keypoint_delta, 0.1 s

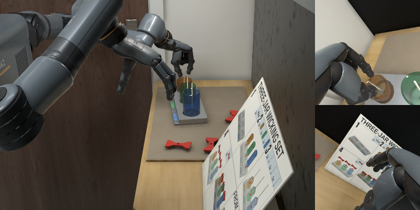R -47 469 1044, 0 100 0, 99 0 -13, 96, tips 17 -13 122, 29 106 123, 6 107 125, -18 107 121. L 64 651 1589, 8 100 3, -74 8 -67, 7, tips 17 -30 123, 25 -63 125, 6 -44 73, -13 -40 65. Base. Camera 753, -2 44 90, 100 4 0

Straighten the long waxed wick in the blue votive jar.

R500500500 L507477458491501495499501499t500501500i500499500m500500502r500500501 B500500500
